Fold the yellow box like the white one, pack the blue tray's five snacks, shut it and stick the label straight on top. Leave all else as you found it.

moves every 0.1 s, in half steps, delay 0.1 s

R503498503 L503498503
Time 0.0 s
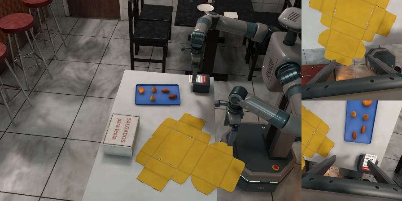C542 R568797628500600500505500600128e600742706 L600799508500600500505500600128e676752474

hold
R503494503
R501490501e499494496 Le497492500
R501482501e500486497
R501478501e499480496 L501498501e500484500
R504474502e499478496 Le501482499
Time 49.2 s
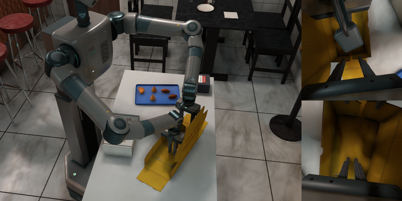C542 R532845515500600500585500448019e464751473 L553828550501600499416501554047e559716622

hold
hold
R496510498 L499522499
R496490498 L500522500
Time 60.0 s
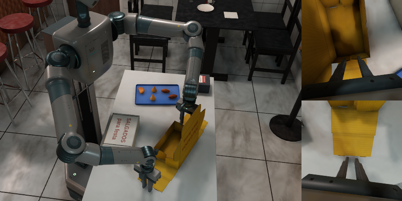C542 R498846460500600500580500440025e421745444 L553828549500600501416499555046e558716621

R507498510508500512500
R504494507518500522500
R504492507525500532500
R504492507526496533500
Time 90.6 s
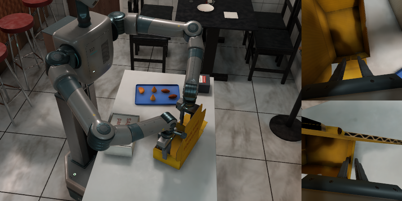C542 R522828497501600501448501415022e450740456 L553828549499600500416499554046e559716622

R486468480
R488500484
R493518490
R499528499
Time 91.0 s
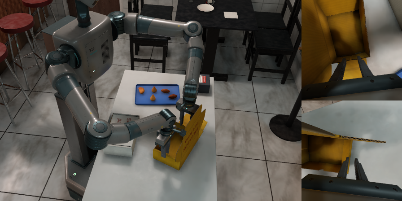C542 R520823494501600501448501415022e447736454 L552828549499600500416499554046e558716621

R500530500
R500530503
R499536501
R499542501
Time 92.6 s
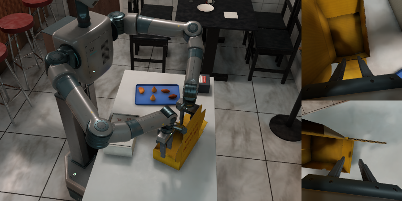C542 R522820497501600500448501415056e449734454 L552828549499600500416499554046e559716622

R515552522
R508552512
R503546506
R501540501500500500497
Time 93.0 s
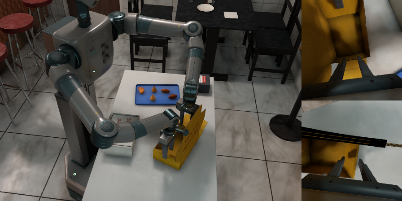C542 R524829500500600500448501415056e453739458 L552828549499600500416499554046e559716622

R501536501
R500536500500500500494
R499534499
R496532496500500500492e498514504
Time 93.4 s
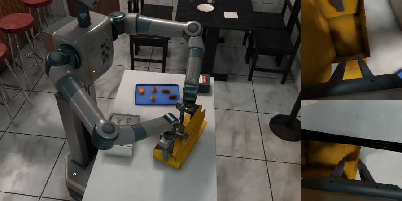C542 R525835500500600500448501415046e453743460 L552828549499600500416499554046e558716622

R495528494e500510503
R493526493500500500492
R493520493
R492514494500500500496
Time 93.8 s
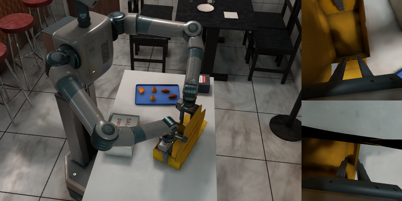C542 R523840499500600501448501415031e452746460 L552828549499600500416499554046e558716622

R493504493
R493496493500500500495
R493494493
R495492494
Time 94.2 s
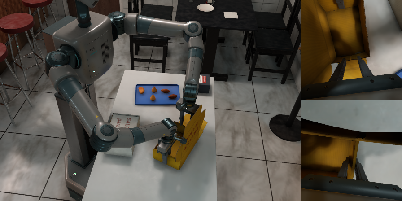C542 R523841498501600501448501415023e451746459 L553828549499600500416499554046e559716622

hold
R497496497
hold
R499498499499502501489
hold
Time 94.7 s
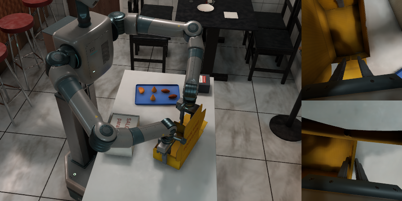C542 R522840497501600501448501415023e451746459 L553828549499600500416499554046e559716622

hold
hold
R499500496500500500492
R499500496499500501492
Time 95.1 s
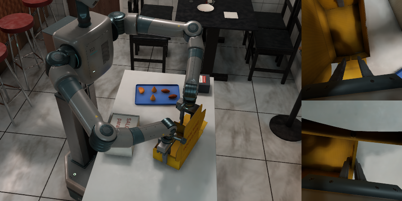C542 R522840498501600501448501415015e451746459 L553828549499600500416499554046e559716622

R499498499499500501493
R500498500497502500495
R500496500500502500495
R500498500501502499495
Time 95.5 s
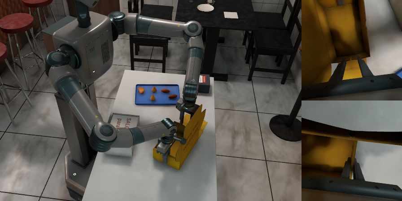C542 R522840497500600500448500415009e451746459 L553828549499600500416499554046e558716622

hold
hold
R501504501501502499506
R501510501
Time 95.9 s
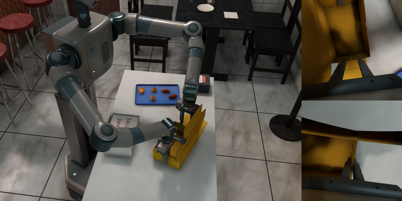C542 R522840497500600499448499415009e451746459 L553828549499600500416499554046e559716622

R500516503
R500518503
R500518503
R500522503
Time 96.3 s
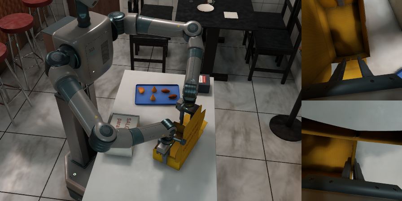C542 R522841497501600500448500415010e451747459 L552828549500600500416500554046e559716621

R500522503
R500520503501502499512
hold
hold
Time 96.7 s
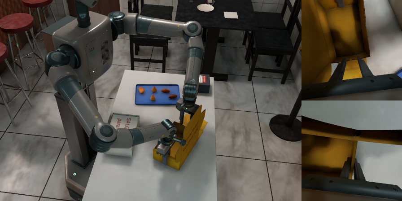C542 R522844497501600500447501415022e451748460 L552828549499600500416499554046e558716622

R500500500500500500500
R499494501
R499474501
R499452501
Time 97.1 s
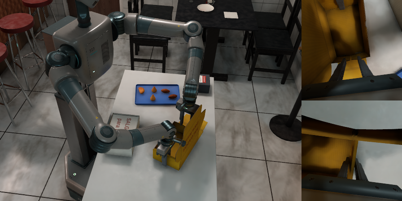C542 R522844497501600500448501415022e451748460 L552828549499600500416499554046e559716622

R500424500e500456486
R500408500e500446483
R500404500e502444484
R499414499
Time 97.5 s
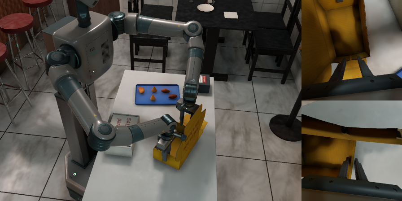C542 R522829497501600500447501415022e450739456 L552828549499600500416499554046e559716621

R492442491
R488470481
R488500484
R493518490
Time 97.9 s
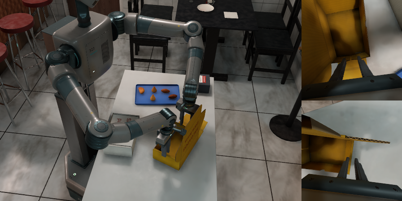C542 R521822495501600500447501415022e448735454 L552828549499600500416499554046e559716621

R499528499
R500530500
R501530501
R500534503
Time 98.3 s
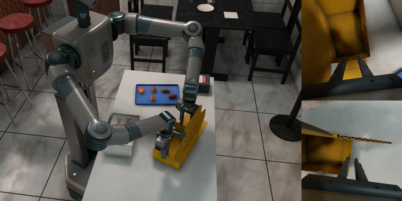C542 R520825494501600501448501415021e447738454 L552828549499600500416500554046e558716621

R500542500
R500548500
R500550500
hold
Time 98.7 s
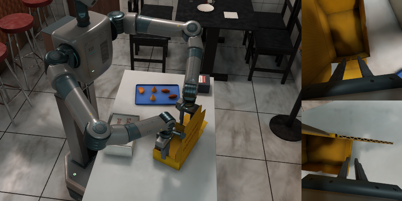C542 R520826495502600502448502415021e447739455 L552828549500600499416500554046e558716621

R497546497
hold
hold
R497516497
R497490497e504486499
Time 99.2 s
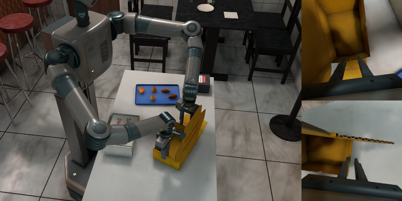C542 R520826495502600502448503415021e447739454 L552828549500600499416500554046e558716621

R499468499e504474496
R500452503499500501534
R507460516
R515486527
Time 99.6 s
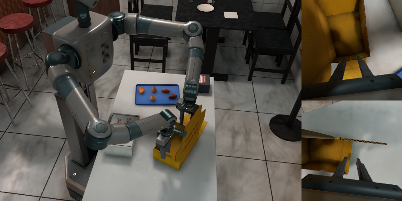C542 R521821494501600501448501415053e448736454 L552828549499600500416499554046e559716622

R523518533
R523542530
R516552523
R508552512
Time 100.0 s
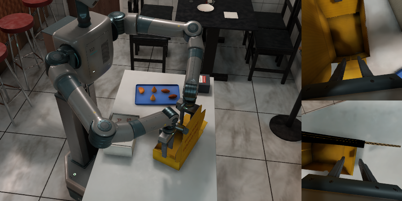C542 R524824499500600501448501415056e451737457 L552828549499600500416499554046e559716622

R503546506499500499500
R500540503499500499497
R500538503
R500534500500500500494e505514509
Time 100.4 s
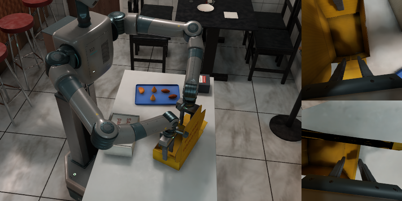C542 R524833500501600501448501415053e453743459 L552828549499600500416499554046e559716622

R497534497
R497532494500500500492
R495530494
R495526494500500500492
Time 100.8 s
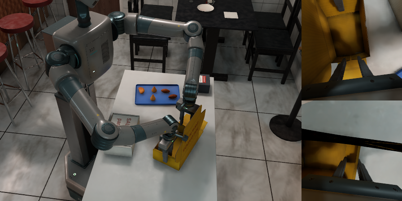C542 R524838500501600501448501415039e453745460 L552828549499600500416499554046e558716622

R493520493
R493514496500500500496
R493504493
R493498493500500500495
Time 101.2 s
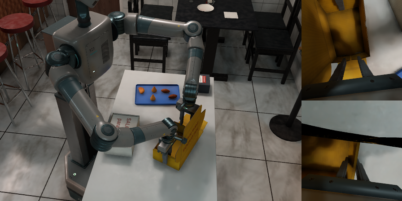C542 R523841498501600501448501415027e452746460 L552828549499600500416499554046e558716622

R493494493
R495492494
hold
hold
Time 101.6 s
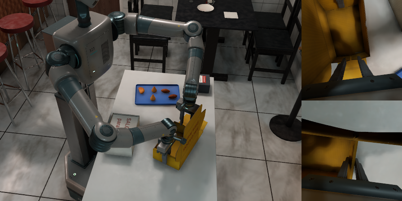C542 R522840498501600501448501415023e451746459 L553828549499600500416499554046e559716622

hold
R497498497499502501489
hold
hold
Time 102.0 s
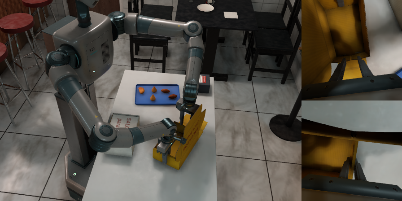C542 R522840498501600501448501415016e450746459 L553828549499600500416499554046e559716622

hold
R499500499499500501492
R499500499499500501492
R499500499500500500493
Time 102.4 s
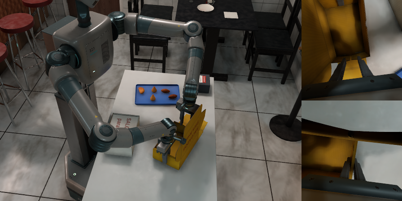C542 R522840497501600501448501415011e450746459 L553828549499600500416499554046e559716622

R501498501500502500495
R501498501500502500495
R501498501500502500495
R501498501
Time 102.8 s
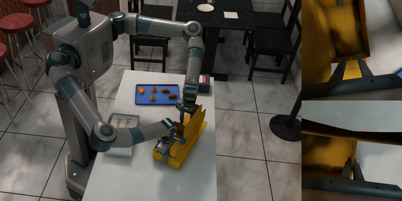C542 R522840497500600500448500415009e451746459 L553828549499600500416499554046e558716621

hold
R501502501501502499506
R501508501
R501514501
R501518501
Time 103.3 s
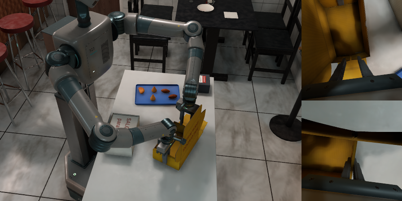C542 R522841497500600500448501415010e451746459 L552828549499600500416499554046e558716621

R501518501
R501522501
R501524501
R500522503500500500506
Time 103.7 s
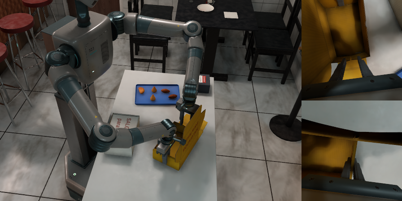C542 R522842497501600500448501415010e451747459 L552828549500600500416500554046e558716621

R500520503501502499512
hold
hold
hold
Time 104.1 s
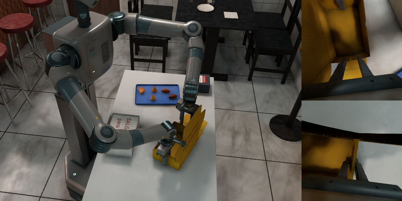C542 R522845497501600501447501415022e450748460 L552828549499600500416499554046e559716622

R499484501
R500464500
R500436500e502462487
R500414500e500450483
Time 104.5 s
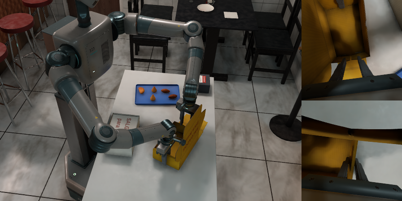C542 R522841497501600501447501415022e450747459 L553828549499600500416499554046e559716622

R499404501e505444485
R500408500
R496428496
R491456484
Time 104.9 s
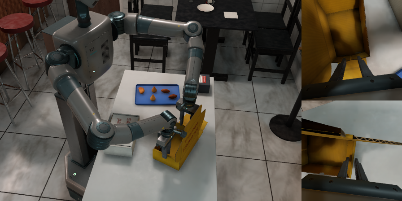C542 R522824497502600501447501415022e449737455 L552828549499600500416499554046e559716621

R486486483
R492510486
R497524494
R500530500
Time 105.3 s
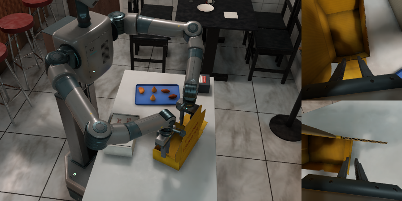C542 R520824494501600501447501415022e447736454 L552828549499600500416499554046e558716622

R499530501
R499530501
R499538501
R499546501
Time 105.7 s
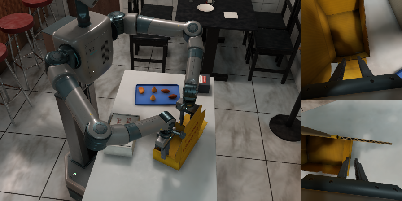C542 R520825494502600501447502415022e447738454 L552828549500600500416500554046e559716621

R499550501
R497550500497500503500
hold
hold
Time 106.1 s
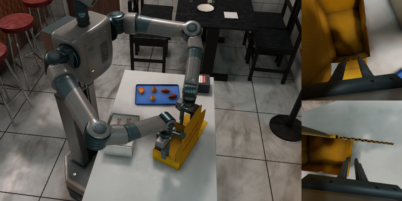C542 R521826495502600502447503415021e447739454 L552828549500600500416500554046e558716621

R496518498
R496490498e504486499
R496468498e504474496
R500452503497500500523
R508456517
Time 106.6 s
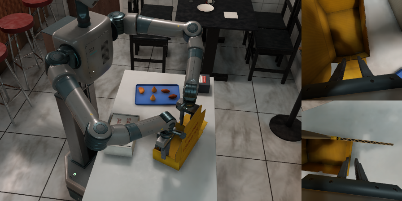C542 R521824494500600501447501415024e448736454 L552828549499600500416499554046e559716622

R516482532
R519520534
R515552524
R508574514
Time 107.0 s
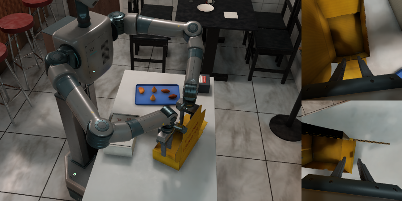C542 R523822498501600501447501415045e451737456 L552828549499600500416499554046e559716622

R503580506
R500574503e509538519
R500562500500500500486
R499540496
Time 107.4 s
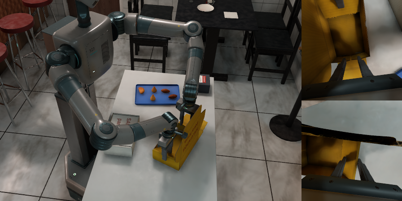C542 R523835500501600501447501415042e452743459 L552828549499600500416499554046e559716621

R496524496500500500485
R493510490
R495502494500498500490
R495500494500500500491
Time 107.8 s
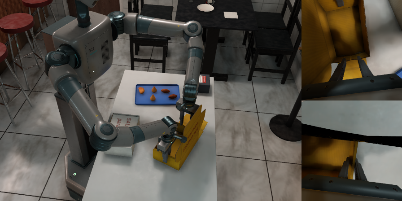C542 R523838498501600500447501415019e452744459 L553828549499600500416499554046e558716621

R499500501501500499495
R499500501500500500495
R500500503500500500495
hold
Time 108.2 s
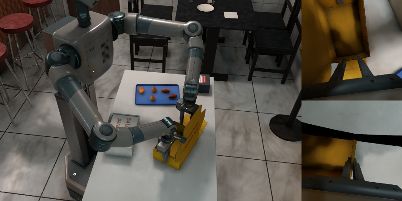C542 R522838497500600500448500415009e451744459 L553828549499600500416499554046e558716622

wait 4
R500506503501502499504
R500512503
R500520503
R500526503
R500532503
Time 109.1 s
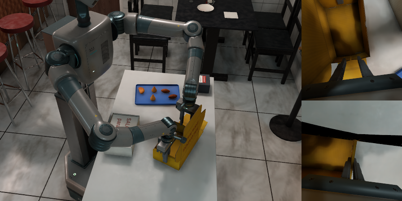C542 R522838497500600500448500415009e451745459 L553828549500600500416500554046e558716621

R500538503
R500538503503502500504
R500536503
hold
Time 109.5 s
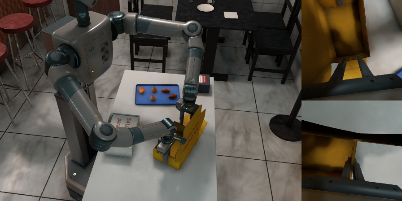C542 R522841497501600500448500414009e451746460 L553828549499600500416499554046e558716621

hold
R497518503
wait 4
R498520504501502501490
R498524504
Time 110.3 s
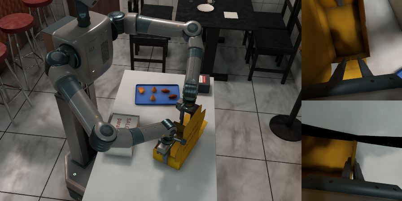C542 R522842497501600500448500415009e451747460 L553828549499600500416499554046e558716621

R498530504
R498534504501502499500
R498538504
R497542503
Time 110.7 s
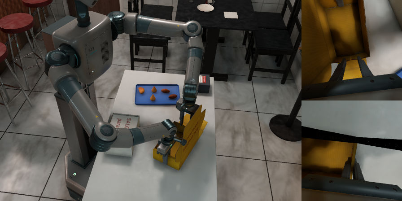C542 R522843497501600500448500415009e451747460 L553828549500600500416500554046e558716621

R497546503
R496542504
R496538504
R496534504
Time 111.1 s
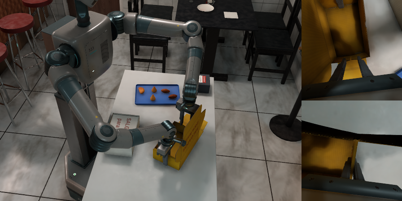C542 R523844497501600499448500415009e451749460 L552828549500600500416500554046e558716621

hold
hold
R496520504
R496510504503502503513
R496502504
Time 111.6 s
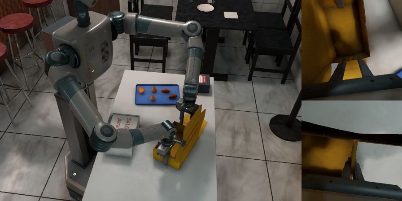C542 R523845497501600500448500415013e451749461 L552828549499600500416499554046e558716621

R500492506503500500500
R500490506501500499500
hold
hold
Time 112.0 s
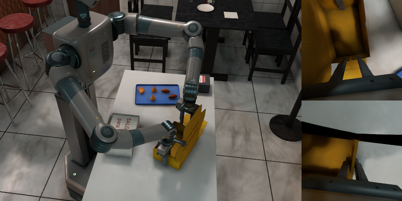C542 R522844498501600501448501415022e451749460 L553828549499600500416499554046e558716622

hold
hold
R500500500
hold
R500502500
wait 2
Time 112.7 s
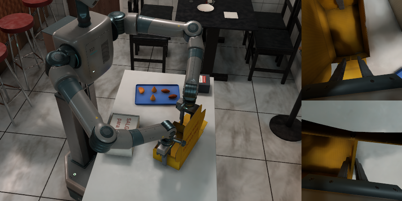C542 R522844497501600501447501415022e450748460 L553828549499600500416499554046e558716621

hold
R499478501e504482496
R499454501499500501500
R497424500
R497410500
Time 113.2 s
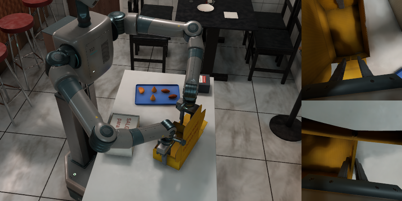C542 R522840497501600500447501415022e451744458 L552828549499600500416499554046e558716621

R500406500
R499414499
R493440490
R486468480
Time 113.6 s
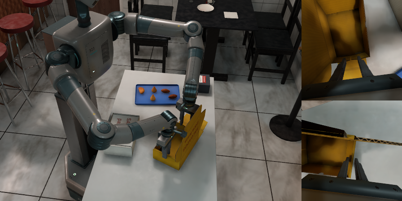C542 R522824497501600500447500415022e449737455 L552828549499600500416499554046e558716621

R489490483
R493498490
hold
hold
